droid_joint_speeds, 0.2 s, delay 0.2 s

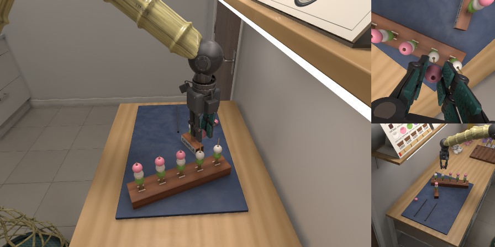R joints 148 17 -70 102 30 -55 47, 380 -814 227, 0 0 -100, 72 -69 0, 26. Torso joints 610. Base. Camera -141 -918 647, 77 23 -59, 29 -96 0

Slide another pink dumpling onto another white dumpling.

[-0.03, 0.05, 0.05, 0.03, 0.03, 0.09, -0.02, 0.82, 0.000, 0.000, 0.000, 0.00]
